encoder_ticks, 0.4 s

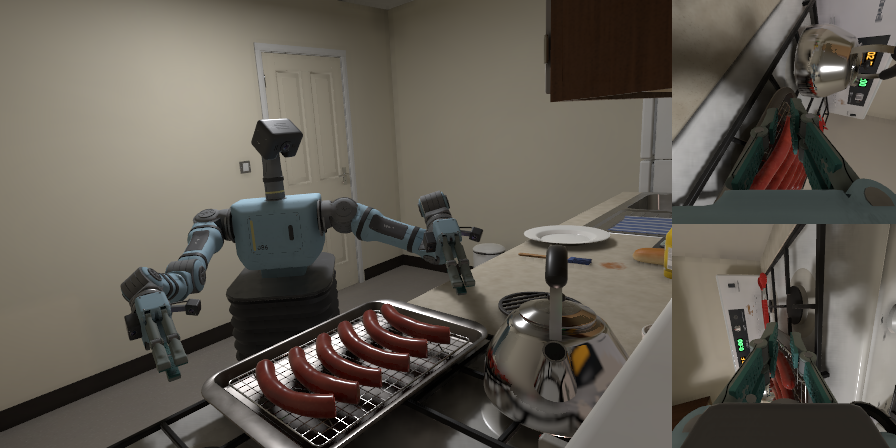R joints 70 -3 40 38 -51 51, 738 -62 100, 78 53 -33, -28 -19 -94, 16. L joints 36 62 106 55 -79 -73, 515 452 119, 82 6 -56, 56 3 83, 16. Torso joints 237. Camera 1362 257 432, -98 -5 -20, -4 100 -9
2847,2011,2509,2484,1471,2628,16,2452,2756,3253,2670,1153,1217,16,237

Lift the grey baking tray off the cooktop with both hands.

2761,2003,2516,2624,1606,2488,16,2171,2896,3314,2565,1514,1428,16,237
